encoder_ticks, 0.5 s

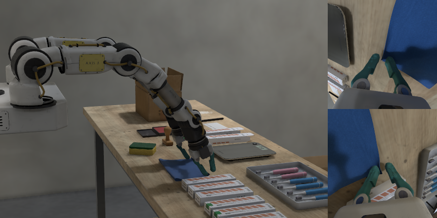R joints -5 82 6 57 -24 21 -63, 631 -102 27, 36 -1 -93, 93 -2 36, 14. L joints -3 83 14 55 -36 24 -58, 634 86 28, 36 -1 -93, -93 1 -36, 14. Torso joints 865. Camera -30 -1735 626, 29 93 -22, 96 -30 0
1986,2976,2119,2700,1778,2293,1330,14,2014,2996,2205,2672,1640,2325,1386,14,865

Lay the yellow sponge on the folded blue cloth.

2015,2918,2150,2731,1782,2351,1293,54,2011,2950,2190,2688,1674,2358,1469,54,866
